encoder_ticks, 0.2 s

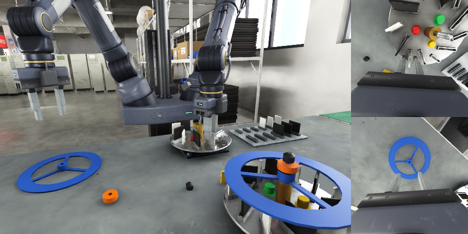R joints 19 17 -7 100 -20 56 -53, 401 -416 172, 0 0 -100, -61 79 0, 46. L joints -23 51 0 92 -25 48 74, 474 23 77, 0 0 -100, -53 85 0, 19. Torso joints 526. Base. Camera 976 -228 296, -92 26 -28, 28 96 -3
2266,2236,1965,3186,1826,2687,1440,46,1783,2629,2044,3100,1765,2589,2887,19,526,0,0,2048

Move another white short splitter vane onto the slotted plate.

2266,2236,1965,3186,1826,2687,1440,46,1784,2629,2044,3099,1765,2590,2886,19,526,0,0,2048
